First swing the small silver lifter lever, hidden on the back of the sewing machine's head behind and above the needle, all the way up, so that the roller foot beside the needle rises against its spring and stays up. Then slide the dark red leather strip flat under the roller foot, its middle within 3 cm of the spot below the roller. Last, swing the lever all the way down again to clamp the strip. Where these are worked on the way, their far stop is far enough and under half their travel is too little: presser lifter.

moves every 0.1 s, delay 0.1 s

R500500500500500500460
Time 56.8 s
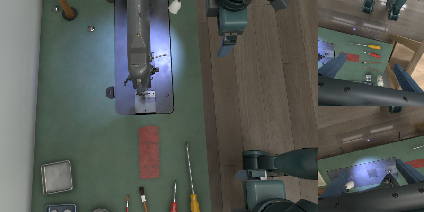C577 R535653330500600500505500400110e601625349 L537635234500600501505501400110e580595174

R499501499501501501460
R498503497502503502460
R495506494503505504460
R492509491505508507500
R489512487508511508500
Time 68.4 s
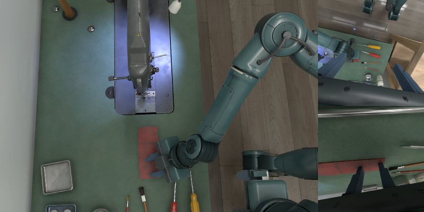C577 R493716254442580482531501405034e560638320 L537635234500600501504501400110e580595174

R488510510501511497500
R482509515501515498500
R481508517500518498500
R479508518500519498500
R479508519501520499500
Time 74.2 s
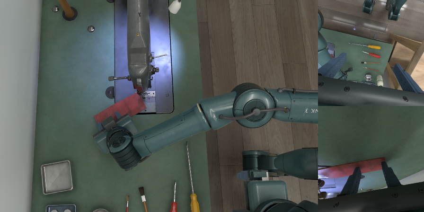C577 R462715289466580549417500444048e549655286 L537635233500600501505501400110e580595174

R503512502499502498500
R505512502500504498500
R508512503500507498500
R510512505500508498500
R511512508499508497500
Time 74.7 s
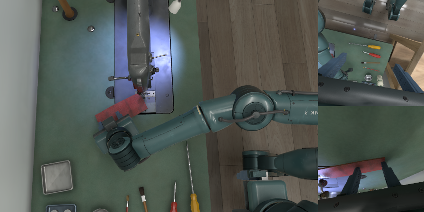C577 R463715289469580552415500448048e549656285 L537635233500600501505501400110e580595174

R511512510499508497500
R509512509499506498500
R507512507500504498500
R505512505500503498500
hold
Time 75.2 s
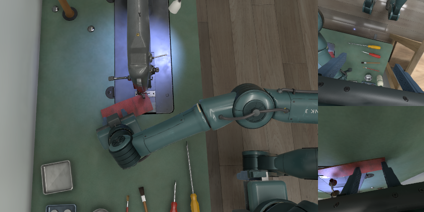C577 R466715292475580554410501457048e549656286 L537635233500600501505501400110e580595174

hold
R504512504
R506512506499503498500
R509512510499506498500
R512512514499509498500
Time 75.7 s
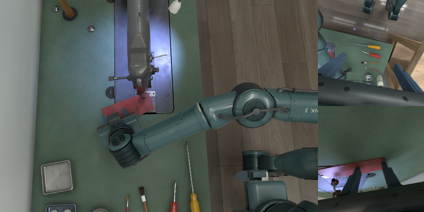C577 R467715293476580555408500460048e549655287 L537635233500600501505501400110e580595174

R514512516499511498500
R517512517500512498500
R518512515500512498500
R519512514499512498500
R516512511499509498500
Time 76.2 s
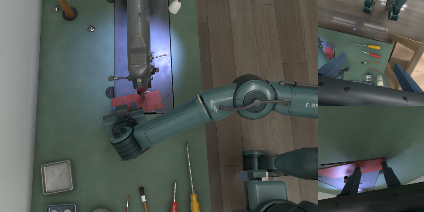C577 R473715299486580558403500477048e549654291 L537635233500600501505501400110e580595174

R513512510499506497500
R509511507500504497500
R506511504
hold
R504511503499501498500
hold
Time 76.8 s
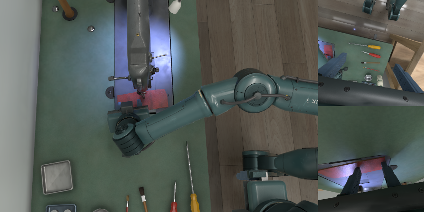C577 R477715301491580559401501484048e550653294 L537635233500600501505501400110e580595174

hold
R500503500500501500500
R501503500
R499496498501502503500
R496489496502502506500
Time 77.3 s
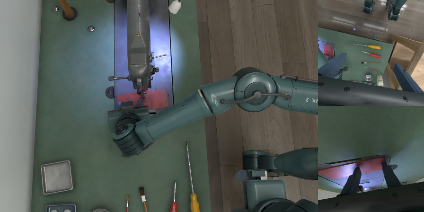C577 R477715301491580559401500485048e550653295 L537635234500600501505501400110e580595174

R493482496504503509500
R494482498505503512500
R494485499505503514500
R494486501506504516500
R494487501507505516500
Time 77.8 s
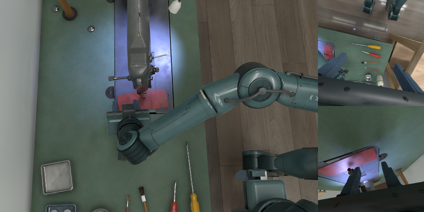C577 R474707300479572566402480490048e550648296 L537635234500600501505501400110e580595174

R494487501507504516500
R494487501506504516500
R495486501506504516500
R495486500507504516500e500503499
R495487501507504516500e499506499
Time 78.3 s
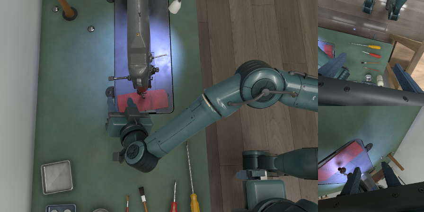C577 R471699301465554577412453493048e550645295 L537635234500600501505501400110e580595174

R496487502506505516500
R496485501506504516500
R496486500507504516500
R495486501507504516500
R495487503507504516500
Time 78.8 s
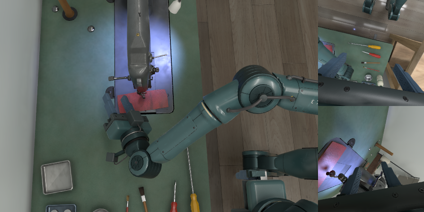C577 R469692301459532585429430492048e550646293 L537635234500600501505501400110e580595174

R496488506507504516500
R496490510506504514500
R497492515505503511500
R498495517503502507500
R499498517501501504500
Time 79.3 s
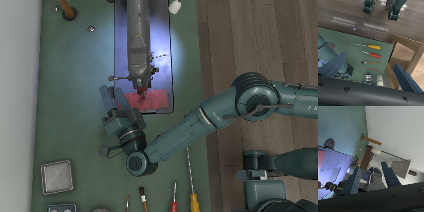C577 R467686306459512590448416488048e549649290 L537635234500600501505501400110e580595174

R499500514
R499500509
R499500504
hold
hold
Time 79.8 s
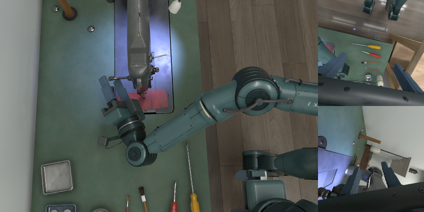C577 R466686311459511591450415488048e549649293 L537635234500600501505501400110e580595174

hold
R500501500501500498464
R500502501501500496500
R500505501500501491500
R500506501500501487500
R501508500501500484500
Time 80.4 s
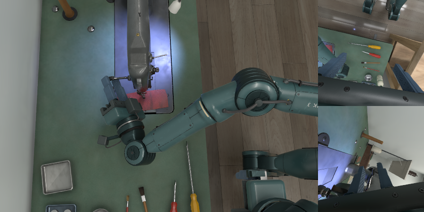C577 R466687312461515591442420488024e549650292 L537635234500600501505501400110e580595174

R503509500501500482500
R505511500501500481500e500506501
R504507500501500482500e500508502
R505507500501500482500e499505498
R505507500501500482500
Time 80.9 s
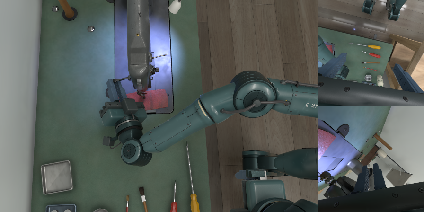C577 R468692312468526591419443487013e549652292 L537635234500600501505501400110e580595174

R506507500501500481500
R507507501501500481500
R507506501501499481500
R508506500501500482500
R509506500501500483500
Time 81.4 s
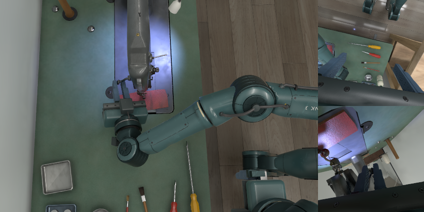C577 R471696312478534591404475486013e549653290 L537635234500600501505501400110e580595174

R509506500501500484500
R508505501501500487500
R508504500501500490500
R506502500500500494500
R504501500
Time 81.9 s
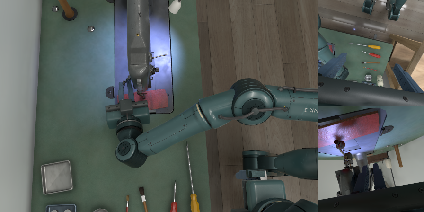C577 R476699312487537592401499486012e549655288 L537635234500600501505501400110e580595174

hold
R500500498
R499499491
R499498484499500500500
R499496477496500499500
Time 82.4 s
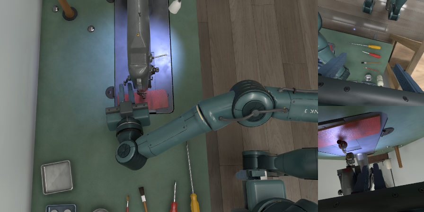C577 R476699310487538592401500486012e549655287 L537635234500600501505501400110e580595174

R500494472493500499500
R500491471489500499500
R501489473487500498500
R501491480489501498500
R501495486493500499500
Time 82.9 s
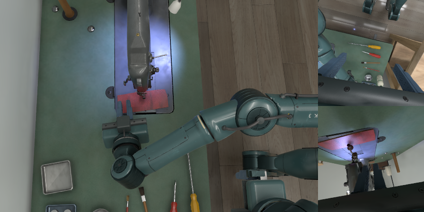C577 R476694296488553584401500486012e549651282 L537635234500600501505501400110e580595174

R500498493496500500500
hold
hold
hold
R500500496501499500540
R499500490501498500540
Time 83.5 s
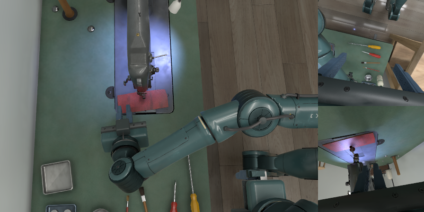C577 R476693293488557581401500486012e549649281 L537635234500600501505501400110e580595174

R499500482502497500540
R499500476503496500540
R499500471504495501540
R499500472503495501540
R499501478502496500540
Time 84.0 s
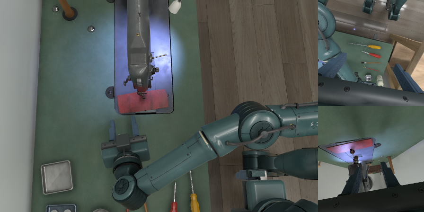C577 R475693283483554583402500480050e549651273 L537635234500600501505501400110e580595174

R499501486502497500540
R499500494501499500540
R499499498500500501533
R500500500
R500500500500500500500
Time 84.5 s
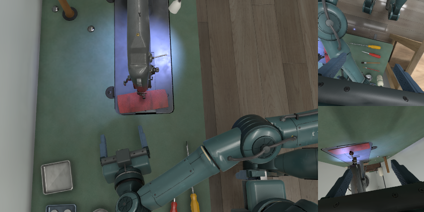C577 R475693276479551583403500476095e550652268 L537635234500600501505501400110e580595174

hold
hold
hold
hold
hold
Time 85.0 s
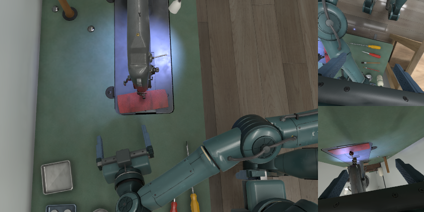C577 R475693276479551583403500476110e550652268 L537635234500600501505501400110e580595174

hold
hold
hold
hold
hold
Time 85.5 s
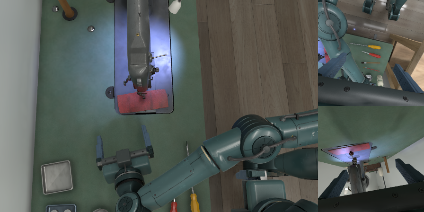C577 R475693276479551583403500476110e550652268 L537635234500600501505501400110e580595174

done
